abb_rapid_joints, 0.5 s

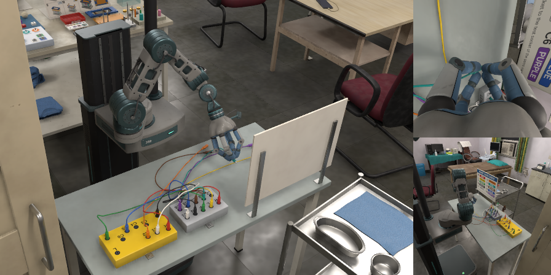R joints 42 -119 22 125 40 16 107, 467 180 92, 63 2 -77, 53 -74 42, 9, tips 0 -17 157, 11 0 154, 0 12 154, -17 0 157. Torso joints 580. Base. Camera 1520 -892 1289, -60 53 -60, 63 77 5
MoveAbsJ [42.1,-118.7,21.9,125.3,39.8,16.3,106.8], vmax, fine, tool0;
g_MoveTo 9.4;
Set_thumb [0.0,-16.7,156.7];
Set_index [11.4,0.0,153.8];
Set_middle [0.0,11.7,153.8];
Set_ring [-17.1,0.0,156.9];
Set_torso [579.5];
Set_base [0.0,0.0,0.0];

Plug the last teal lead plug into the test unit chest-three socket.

MoveAbsJ [37.8,-114.5,30.8,117.1,53.6,31.5,124.5], vmax, fine, tool0;
g_MoveTo 0.0;
Set_thumb [0.0,-11.7,154.2];
Set_index [9.0,0.0,152.8];
Set_middle [0.0,10.4,153.1];
Set_ring [-8.0,0.0,152.5];
